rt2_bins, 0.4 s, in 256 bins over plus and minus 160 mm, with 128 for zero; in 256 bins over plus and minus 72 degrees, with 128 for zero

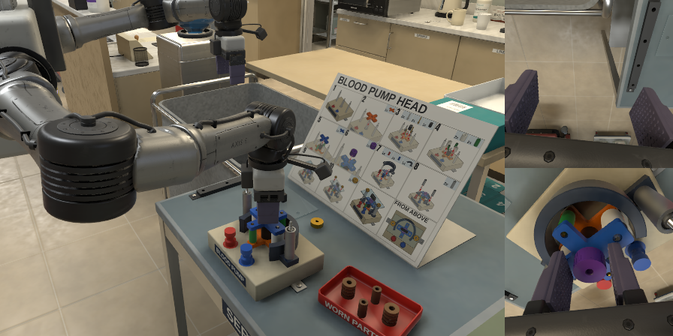R 430 -448 113, 0 0 -100, -36 -93 0, 39. L 519 -8 250, 0 0 -100, 0 -100 0, 94. Base. Camera 155 -1045 563, 33 81 -48, 92 -38 -1

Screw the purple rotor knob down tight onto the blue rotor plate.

0 128 128 128 128 128 193 252 128 128 128 128 128 128 0 128 128 128
